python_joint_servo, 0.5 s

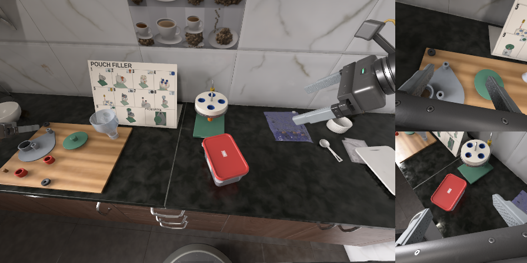R joints 112 67 -67 138 -74 19 -64, 427 -260 368, 41 49 -77, 83 -55 9, 110. L joints 84 84 -99 77 -25 15 -98, 575 675 146, 76 -14 -64, -17 -99 1, 94. Torso joints 766. Base. Camera 128 -1 609, 66 -1 -75, -1 -100 0
right.servo_j([1.948, 1.169, -1.173, 2.406, -1.294, 0.339, -1.120])
right.gripper.move(0.110)
left.servo_j([1.462, 1.463, -1.736, 1.336, -0.432, 0.260, -1.714])
left.gripper.move(0.094)
torso.move(0.766)
base.move(0.000, 0.000, 0.000)

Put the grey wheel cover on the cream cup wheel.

right.servo_j([1.947, 1.171, -1.173, 2.407, -1.293, 0.339, -1.120])
left.servo_j([1.340, 1.406, -1.884, 1.081, -0.157, 0.418, -1.642])
